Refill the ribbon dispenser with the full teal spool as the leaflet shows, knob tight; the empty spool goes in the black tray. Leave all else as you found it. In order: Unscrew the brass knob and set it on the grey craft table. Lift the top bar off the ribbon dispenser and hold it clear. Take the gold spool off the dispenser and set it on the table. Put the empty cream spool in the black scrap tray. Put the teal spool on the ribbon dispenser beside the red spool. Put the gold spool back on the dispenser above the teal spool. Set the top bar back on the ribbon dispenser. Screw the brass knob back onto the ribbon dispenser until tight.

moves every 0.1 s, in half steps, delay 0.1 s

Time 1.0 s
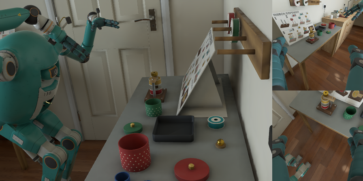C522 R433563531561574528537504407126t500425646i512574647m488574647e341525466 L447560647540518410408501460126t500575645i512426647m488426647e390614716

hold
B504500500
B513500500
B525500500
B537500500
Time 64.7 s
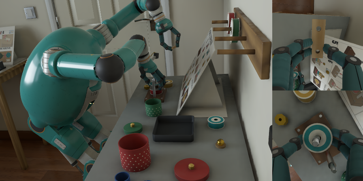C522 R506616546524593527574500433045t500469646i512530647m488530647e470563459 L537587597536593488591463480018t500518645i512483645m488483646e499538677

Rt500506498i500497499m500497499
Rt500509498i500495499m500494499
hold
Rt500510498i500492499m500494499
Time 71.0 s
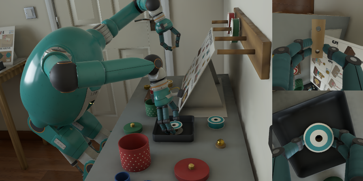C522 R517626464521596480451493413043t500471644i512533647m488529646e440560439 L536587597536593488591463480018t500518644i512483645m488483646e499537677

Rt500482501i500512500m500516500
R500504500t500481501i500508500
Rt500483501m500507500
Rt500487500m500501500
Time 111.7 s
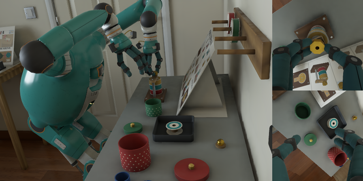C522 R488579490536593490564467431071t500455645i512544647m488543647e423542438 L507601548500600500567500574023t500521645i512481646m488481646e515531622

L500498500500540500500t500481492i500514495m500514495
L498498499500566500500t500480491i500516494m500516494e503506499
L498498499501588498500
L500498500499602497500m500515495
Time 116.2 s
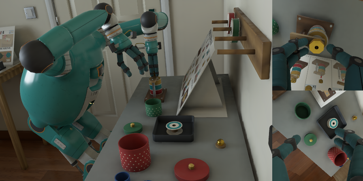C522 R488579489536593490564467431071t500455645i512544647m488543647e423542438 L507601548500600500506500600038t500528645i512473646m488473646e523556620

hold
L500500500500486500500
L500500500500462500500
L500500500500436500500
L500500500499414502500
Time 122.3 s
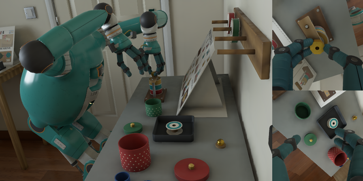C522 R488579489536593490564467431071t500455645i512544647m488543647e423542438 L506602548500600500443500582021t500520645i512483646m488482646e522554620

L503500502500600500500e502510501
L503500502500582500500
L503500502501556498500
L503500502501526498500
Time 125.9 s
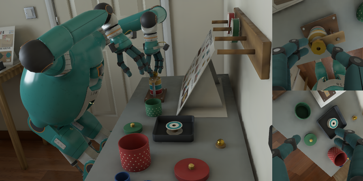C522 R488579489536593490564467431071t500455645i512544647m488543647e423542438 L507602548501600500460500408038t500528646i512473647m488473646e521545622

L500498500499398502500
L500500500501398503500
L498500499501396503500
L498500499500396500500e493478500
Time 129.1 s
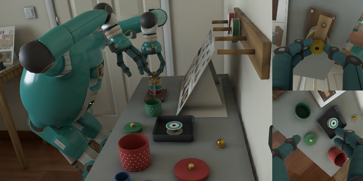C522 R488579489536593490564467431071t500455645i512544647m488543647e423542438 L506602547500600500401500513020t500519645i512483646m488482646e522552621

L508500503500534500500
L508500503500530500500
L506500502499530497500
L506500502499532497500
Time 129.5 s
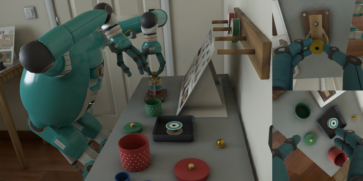C522 R488579489536593490564467431071t500455645i512544647m488543647e423542438 L506602548499600500408499539020t500519645i512483646m488482646e522552621

L506500502500532500500
L506500502500530500500
L506500502501526498500
L506500502501518498500
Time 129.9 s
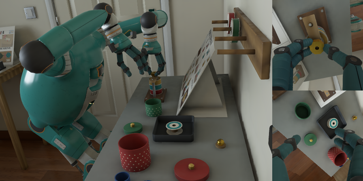C522 R488579490536593490564467431071t500455645i512544647m488543647e423542438 L506602548500600500419500558020t500519645i512482646m488482646e522553621

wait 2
Lt500476489i500518493m500517493
Lt500491497i500506498m500506498
Lt500501500i500499500m500499500
Lt500502500i500498500m500498500
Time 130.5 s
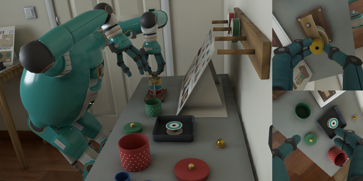C522 R488579490536593490564467431071t500455645i512544647m488543647e423542438 L507602548500600500422500562022t500521645i512481646m488481646e522553621

L504500501t500502500i500497500m500497500
Lt500502500i500496500m500496500
Lt500508499i500490500m500491500
Lt500509499i500492500
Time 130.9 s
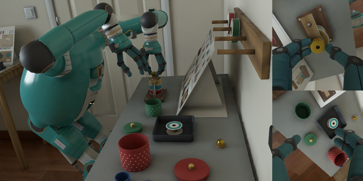C522 R488579490536593490564467431071t500455645i512544647m488543647e423542438 L507602548500600500422500563030t500525646i512478646m488478646e522553621

Lt500506500
hold
L500498500t500499500
L500484500t500499500
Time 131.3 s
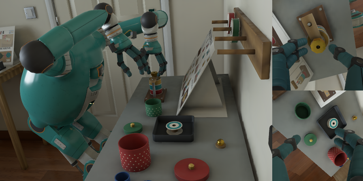C522 R488579490536593490564467431071t500455645i512544647m488543647e423542438 L507602548500600500422500563044t500532645i512471646m488471646e522553621

L501468503498500499500
L501452513498500496500
L504444529496500492500
L511448558492500487500
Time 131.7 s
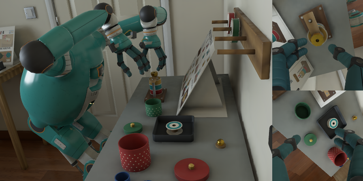C522 R488579489536593490564467431071t500455645i512544647m488543647e423542438 L508592551503600498422504563043t500531645i512471646m488471646e521548624

L514460585489500480500e489474601
L517468599487500477500e479478619
L517468599486500474500e469484622
L516470596488500475500e460490618
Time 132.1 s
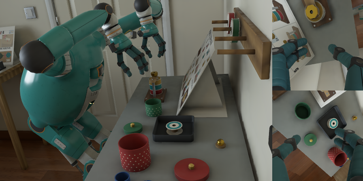C522 R488579490536593490564467431071t500455645i512544647m488543647e423542438 L512584570520597489424523561043t500531645i512471646m488471646e517544648

L514470590489500478500e452494615
L511478568491500484500e456498589
L508486544495498489500
L505494521
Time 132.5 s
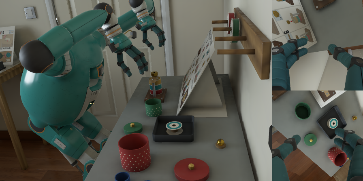C522 R488579490536593490564467431071t500455645i512544647m488543647e423542438 L515579585532593482428537559043t500531645i512471646m488471646e508543668

hold
hold
hold
hold
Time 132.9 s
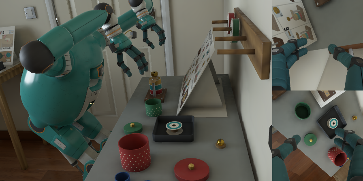C522 R488579490536593490564467431071t500455645i512544647m488543647e423542438 L515579586533593482428537559043t500531645i512471646m488471646e507543668

hold
hold
hold
hold
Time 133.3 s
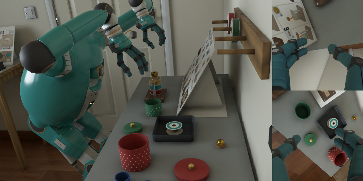C522 R488579490536593490564467431071t500455645i512544647m488543647e423542438 L515579586533593482428537559043t500531645i512471646m488471646e508543668

hold
hold
hold
hold
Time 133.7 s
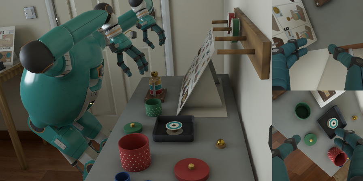C522 R488579490536593490564467431071t500455645i512544647m488543647e423542438 L515579586533593482428537559043t500531645i512471646m488471646e508543668

done
